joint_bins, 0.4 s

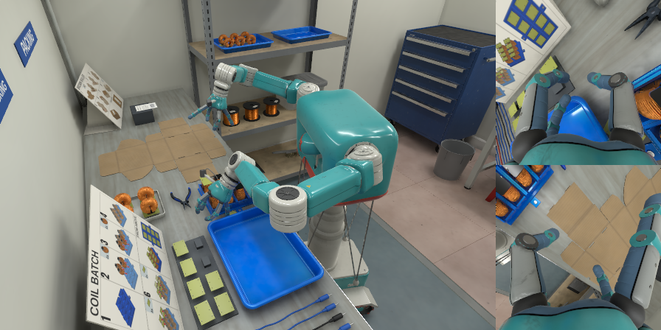R joints 89 60 -51 108 -93 95 -39, 502 -195 1007, 36 10 -93, 27 -96 0, 75, tips 0 -44 123, 96 0 108, 0 44 123, -96 0 108. L joints 88 51 -80 113 -132 88 10, 557 189 867, 65 20 -74, 29 -96 0, 40, tips 0 27 123, 26 0 123, 0 -26 123, -95 0 109. Torso joints 322. Base. Camera 510 957 1604, -11 -81 -58, -99 15 -2

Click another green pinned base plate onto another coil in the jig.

128 128 128 128 128 128 128 153 128 128 128 128 128 128 128 128 128 128 128 128 127 127 128 108 128 116 114 80 128 128 128 128 128 128 128 128 128 128 128 129 128 128 128 128
